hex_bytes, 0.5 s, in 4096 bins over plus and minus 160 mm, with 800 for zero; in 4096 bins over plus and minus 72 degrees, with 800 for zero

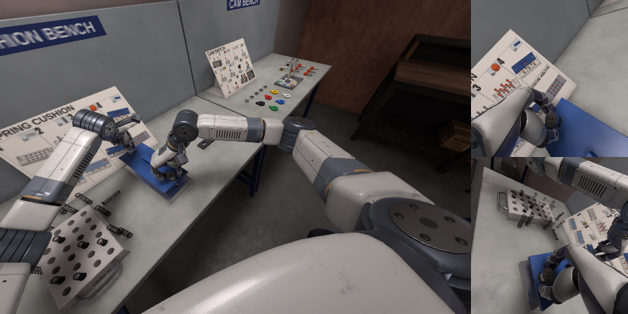R -234 476 321, 1 100 0, -98 1 -19, 34, tips 15 22 125, 24 71 126, 6 72 126, -10 40 66, -21 39 59. L -437 473 458, 0 100 0, 51 0 -86, 35, tips 15 -22 124, 23 -72 125, 7 -72 125, -10 -41 65, -21 -39 59. Base. Camera 586, 0 76 65, 100 0 0

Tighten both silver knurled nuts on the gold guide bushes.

8037FA7FA7FC7F84FBE3F8078987D67F57A97E47FF7B77E48007FF7DD7FC8007DE7F67FA7FE8058014F0DFC8017AF7EF8008397F47F38257FB8008008007FE7FA7F3800800800
